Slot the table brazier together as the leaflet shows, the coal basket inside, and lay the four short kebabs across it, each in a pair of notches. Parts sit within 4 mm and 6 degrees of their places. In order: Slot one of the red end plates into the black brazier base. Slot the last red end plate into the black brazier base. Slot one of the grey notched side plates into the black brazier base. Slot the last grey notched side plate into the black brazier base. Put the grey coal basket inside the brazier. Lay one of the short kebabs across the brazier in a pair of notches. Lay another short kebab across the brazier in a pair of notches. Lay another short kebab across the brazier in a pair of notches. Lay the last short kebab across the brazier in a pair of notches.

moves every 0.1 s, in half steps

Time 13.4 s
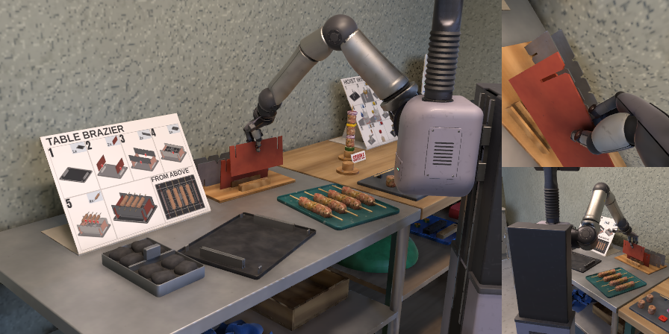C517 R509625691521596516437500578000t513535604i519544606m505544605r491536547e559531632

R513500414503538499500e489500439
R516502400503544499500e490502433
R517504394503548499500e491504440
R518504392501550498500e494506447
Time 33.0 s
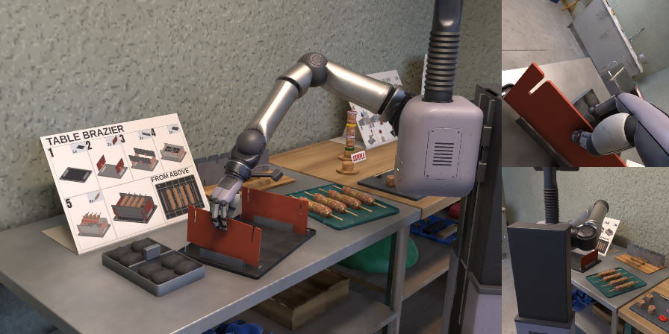C517 R488636564491600501445496417000t512533604i519542605m504543605r491536547e543555634

R506508496
R505508498500500500500
R503508499499500497500
R500508500498500495500
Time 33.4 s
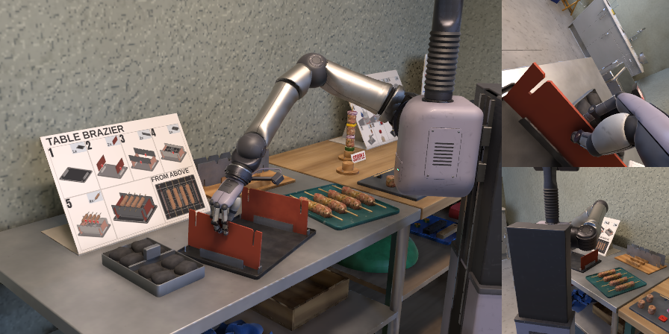C517 R489638563491600501445496416000t512533604i519542605m504543605r491537547e543555633

R499508502496500494500
R497506503496500494500
R496508505496500494500
R497506503496500494500
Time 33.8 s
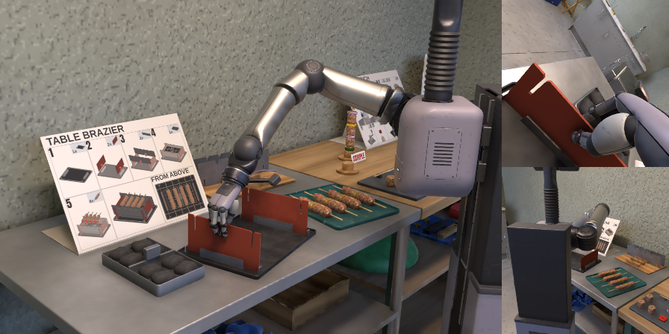C517 R488640564494600499445496417000t512533604i519542605m504543605r491537547e542560636

R499508502
R500506500
hold
R503496499
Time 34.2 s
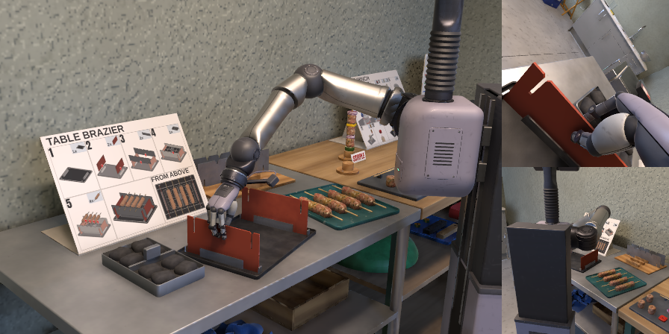C517 R488641564497600498445496417000t512533604i519542605m504543605r491537547e541563637

hold
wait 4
Rt504528485i496484492
R503498499t502514494i498492496m500493496
Rt500499500i500501500m500501500
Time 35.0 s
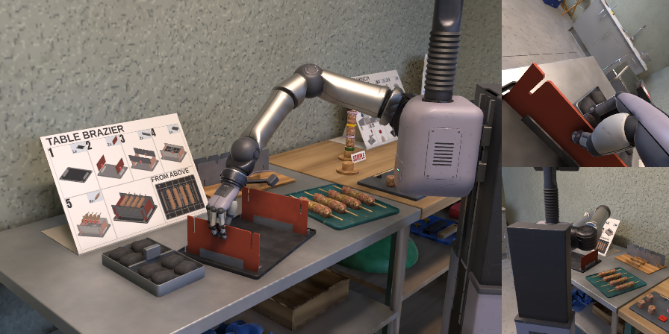C517 R488641564497600498445496417000t512533604i519543605m504543605r491537547e542563637

Rt500498500i500502500m500502500
Rt500498500i500503500m500503500
Rt500497500i500503500m500504500
Rt500492500i500510500m500509500r500499502
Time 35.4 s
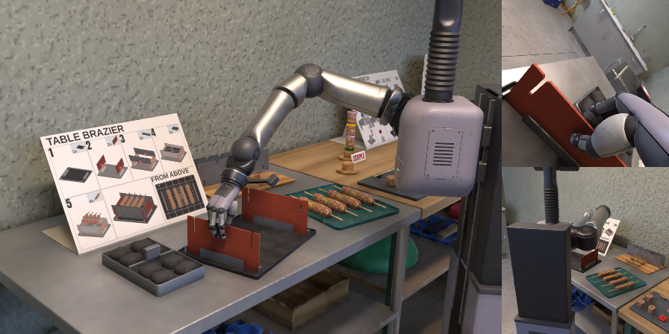C517 R488641564497600498445496417004t511529604i519546605m504547605r491537547e542563637

Rt501492500i500511500m500510500r500498505
Rm501508500r500498506
Rr500498506
Rr500499504
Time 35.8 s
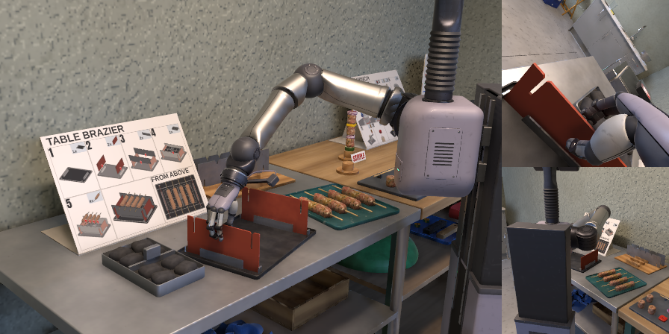C517 R488641564497600498445496417021t512522604i519556605m505556605r491534553e542563637

Rr500500503
hold
Rr500500501
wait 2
R501470498
R501440503500502500500
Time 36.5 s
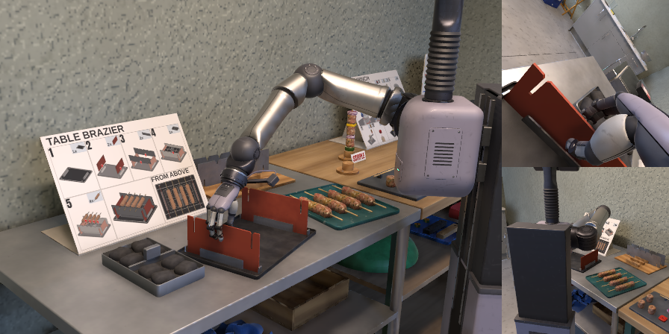C517 R488641564497600498445496417022t512522604i519556605m505557605r491534555e542562637

R502416527500510500500
R504414556500522500500
R504438602501536498500e553428555
R505466637499550497500e562426559
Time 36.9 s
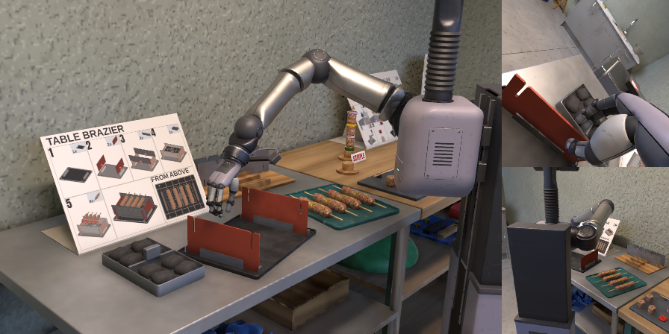C517 R488627572497600498437496423022t512522604i519556605m505557605r491534555e547552642

R505490661499558497500e567428552
R506498670499562497500e568428535
R507502673501562498500e566432519
R507502673501562498500e559438505
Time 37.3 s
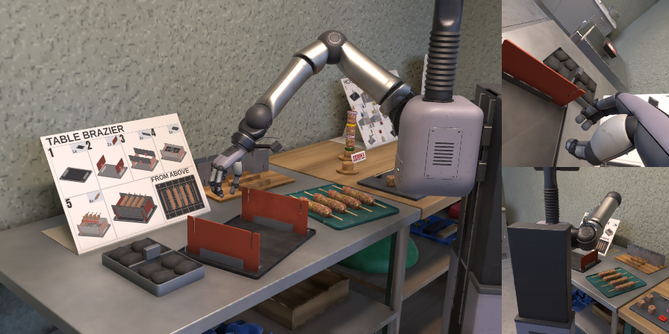C517 R489626600497600498415497448022t512522604i519556605m505557605r491534555e558541650

R507502673501564498500e551452509
R504500674501564498500e548476531
R504502674501564498500e544494549
R503502675501564498500
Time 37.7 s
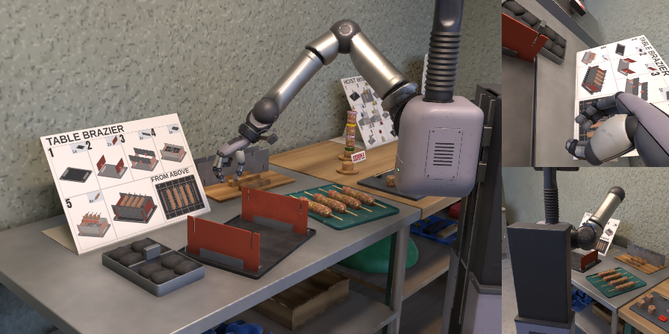C517 R490627625498600498403497477022t512522604i519556605m505557605r491534555e567535654

R505504676501564498500
R504502674503562499500
R505502672503562499500
R505502672501562498500
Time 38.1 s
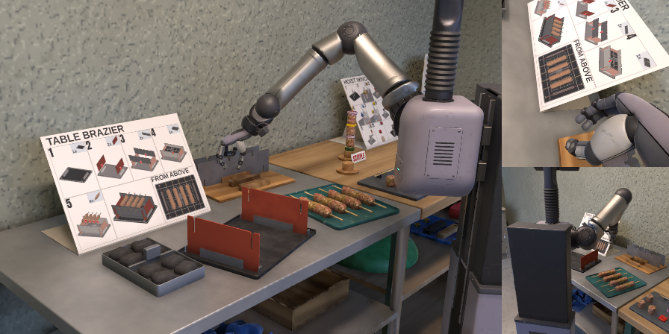C517 R491628657498600499402498518022t512522604i519556605m505557605r491534555e572537661

R504502674501564498500
R506502674501564498500
R504502674501564498500
R506502670501562498500e493548532
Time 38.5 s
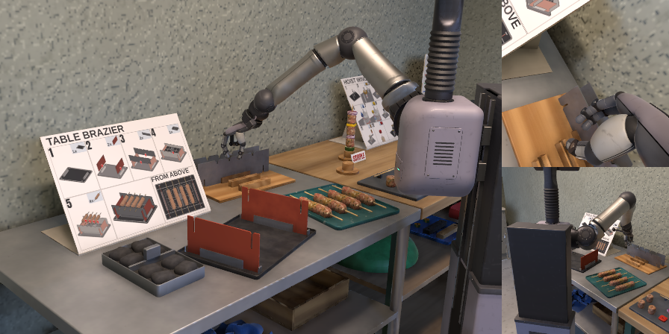C517 R491628686499600499414500552022t512522604i519556605m505557605r491534555e573541666

R506504655501556498500e487554529
R504508632503548499500e483554523
R503516590503532499500
R501522548503518499500
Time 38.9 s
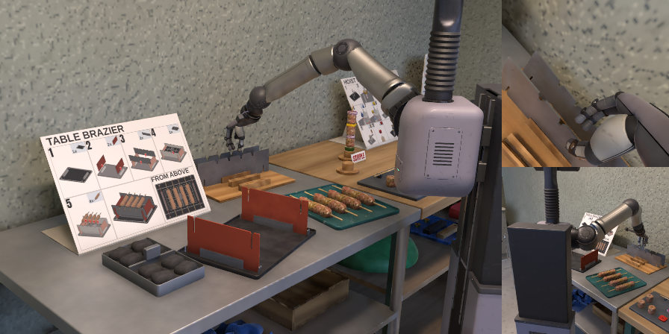C517 R492629708500600499431501572022t512522604i519556605m505557605r491534555e571550671

R501518518
hold
hold
hold
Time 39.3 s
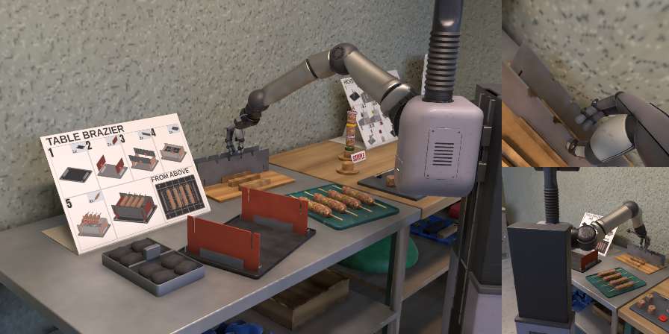C517 R492632712501600500435500576022t512522604i519556605m505557605r491534555e569552671

hold
hold
hold
R500498496
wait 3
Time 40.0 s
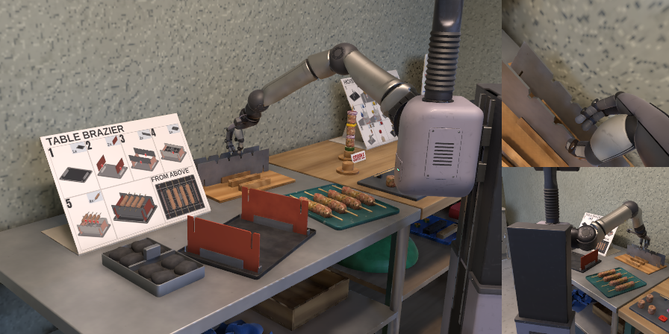C517 R492632712501600500435500576022t512522604i519556605m505557605r491534555e569552671

R501498498
hold
R501500498
R501512498
R501528498
R501542498
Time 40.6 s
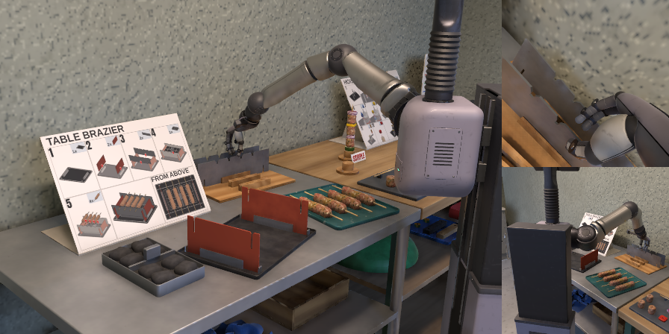C517 R492635712500600500435500576022t512522604i519556605m505557605r491534555e568553670

R502548496
R500542496
R501532498501500503500t500503500i501496500m500496500
R501520498
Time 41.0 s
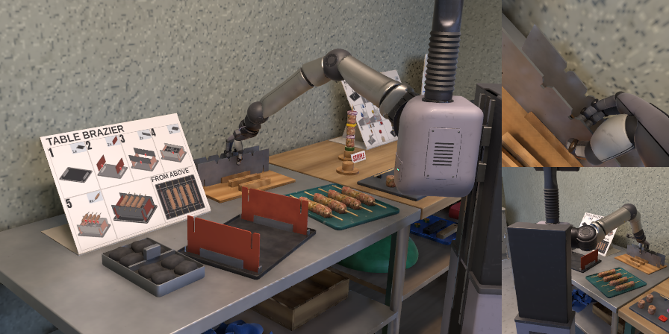C517 R492642712500600500435500576019t512523604i520555605m505555605r491534555e565556670

R503512499t500503500i500495500m500496500
Rt500503500i500495500m500495500
Ri500495500
Rt500503501i500495500m500495500
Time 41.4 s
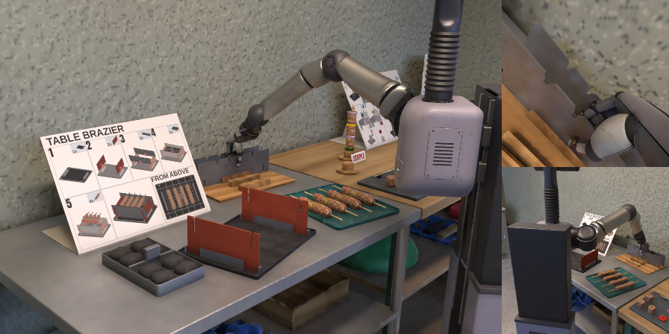C517 R492644712500600500435500576011t513526604i520550605m505550605r491534555e564557669

Rt500503501i500495500m500495500
Rt500503500i500495500m500495500
Rt500505500i500495500m500495500
Rt500506500m500496500
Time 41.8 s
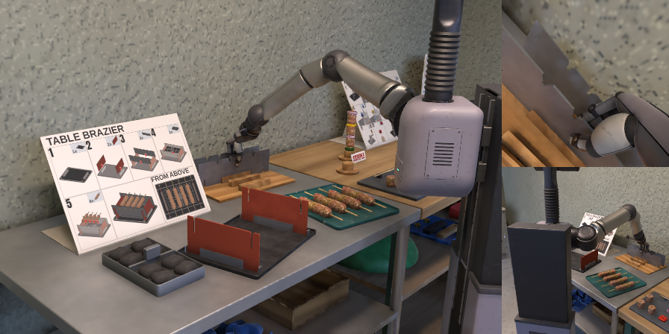C517 R492644712500600500435500576001t513530605i520544606m505544605r491534555e564557669

Rt500503500
Rt501512495i498493497m500495497r500500499
Rt503524488i496487494m499489493r500500497
Rt505532481i495483491m499485489
Rm498486490
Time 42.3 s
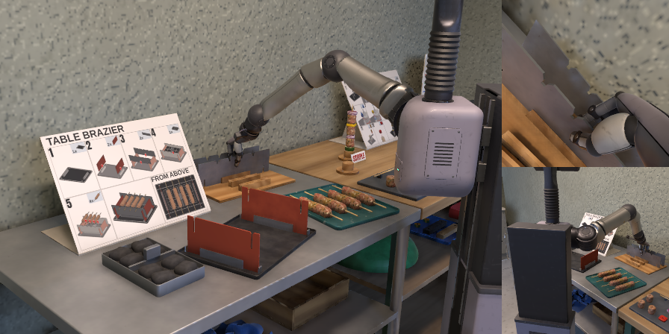C517 R492644712500600500435500576000t513532604i520542605m506542605r491534554e564557669

R502484496t504531482i495483491m497485491r500500498
R502462496r500500498
R501438498r500500498
R502420496500500500500
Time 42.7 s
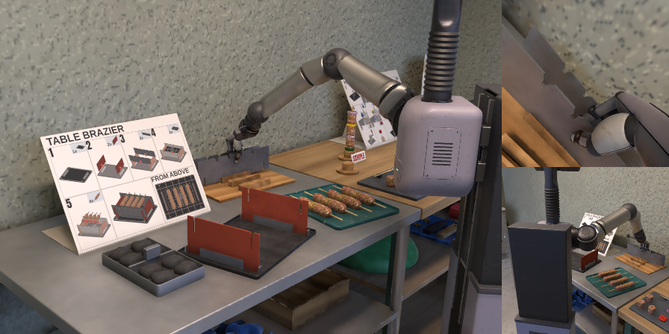C517 R492640712500600500435500576000t512533604i519542605m505542605r491534551e566555669

R504420495m498485490r500500498e532472512
R502434496
R502454496
Rr500501498
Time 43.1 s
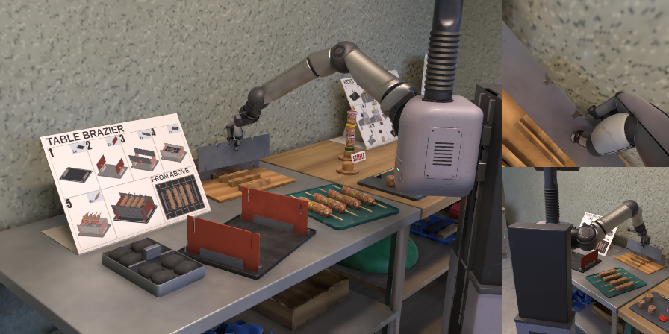C517 R492630712500600500435500576000t512533604i519542605m505542605r492534549e570551670

hold
R503490497
hold
Rm498484490r500501499
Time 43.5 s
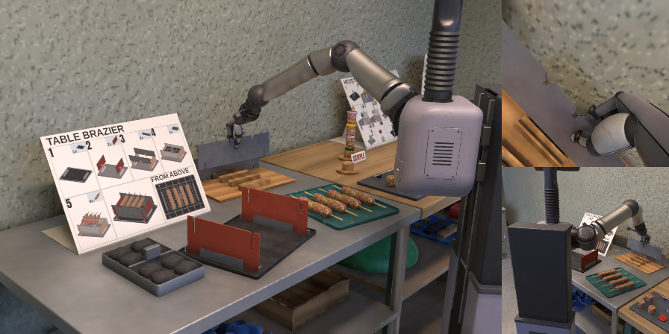C517 R492628712500600500435500576000t512533604i519542605m505542605r491535548e571550670

hold
hold
hold
hold
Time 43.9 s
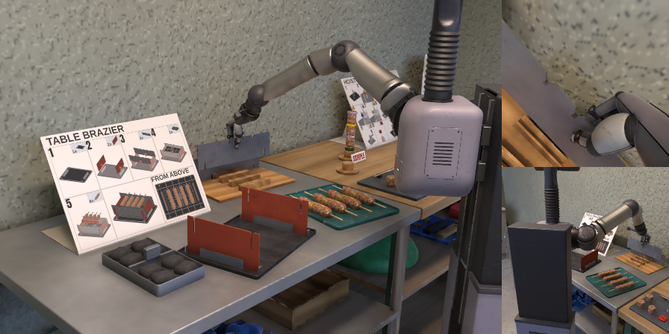C517 R492628712500600500435500576000t512533604i519542605m505542605r491536547e571550671

hold
R511490474502494501500
R519488450502488501500
R529484417501482503500
